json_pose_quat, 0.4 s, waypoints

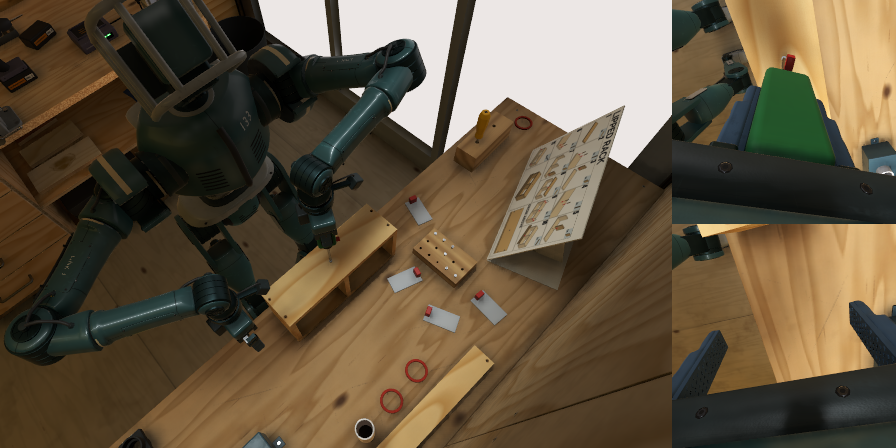R 370 -222 195, 0 0 -100, 100 0 0, 110. L 373 38 300, 1 -1 -100, 88 -48 1, 42. Base. Camera 767 -203 1147, -40 28 -87, 68 73 -8
{"right": {"position": [0.370, -0.222, 0.195], "rotation": [0.000, 0.705, 0.709, 0.002], "gripper": 0.110}, "left": {"position": [0.373, 0.038, 0.300], "rotation": [0.006, 0.860, 0.509, 0.004], "gripper": 0.042}, "base": [0.000, 0.000, 0.000]}

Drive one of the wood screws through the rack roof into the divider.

{"right": {"position": [0.372, -0.222, 0.194]}, "left": {"position": [0.373, 0.038, 0.285], "rotation": [0.004, 0.865, 0.502, 0.002], "gripper": 0.032}}
